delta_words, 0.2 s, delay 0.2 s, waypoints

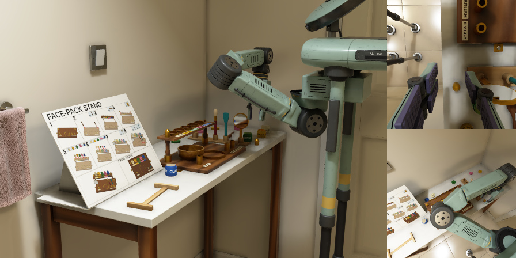R 255 386 1966, -10 98 -17, -87 -1 49, 40. Base. Camera 1324, 0 22 98, 100 0 0

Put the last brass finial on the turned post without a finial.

R right 23 down 30 away 35 tipaway 1 tipright 1 B500500500
